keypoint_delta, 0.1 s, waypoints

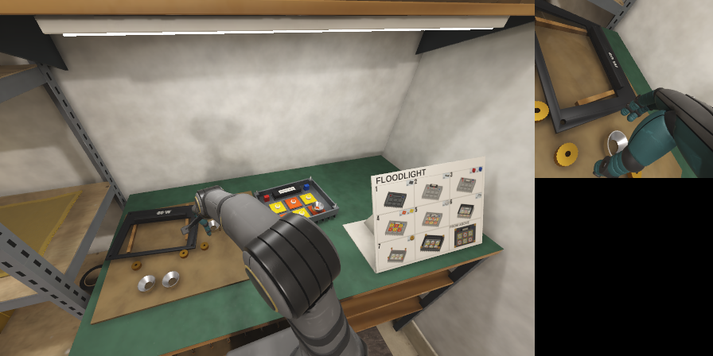R -209 540 438, 1 100 1, -61 0 80, 67, tips 13 0 104, 17 79 106, 4 79 105. Base. Camera 619, 0 62 79, 100 0 0

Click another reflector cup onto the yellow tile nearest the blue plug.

R414504394521501516476501481t500499500i500501500m500501500 B500500500
